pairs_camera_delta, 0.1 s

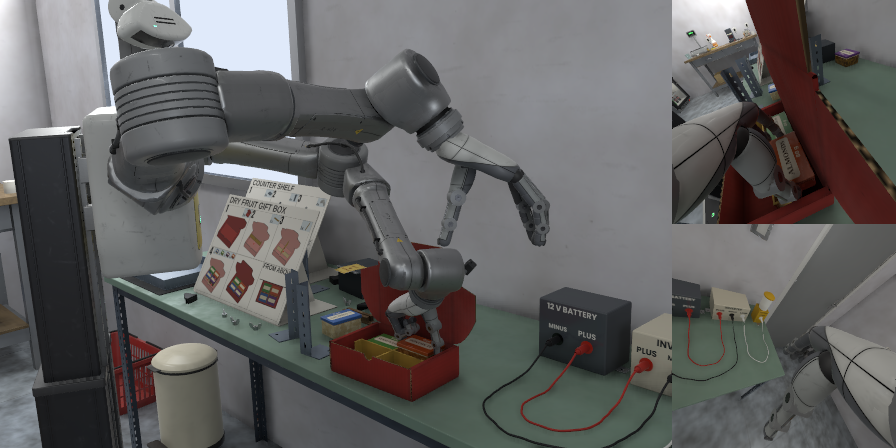R 209 15 963, 5 98 22, 99 -3 -10, 104, tips 9 -10 133, 25 112 135, 7 113 135, -11 113 131. L 169 237 1413, 25 87 42, 69 14 -71, 53, tips 11 -4 134, 17 -97 136, 7 -48 67, -11 -46 60. Base. Camera 613, -5 -98 -22

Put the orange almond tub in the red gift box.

R: position x=+0 y=+0 z=+0 thumb thumb_x=+0 thumb_y=+0 thumb_z=+0 index index_x=+0 index_y=+0 index_z=+0 middle middle_x=+0 middle_y=+0 middle_z=+0 ring ring_x=+0 ring_y=+0 ring_z=+0 | L: position x=+0 y=+2 z=+0 rotation rx=+0.0 ry=+0.1 rz=-0.1 grip=-15 thumb thumb_x=-2 thumb_y=-14 thumb_z=+0 index index_x=+0 index_y=+14 index_z=+0 middle middle_x=+0 middle_y=+0 middle_z=+0 ring ring_x=+0 ring_y=+0 ring_z=+0
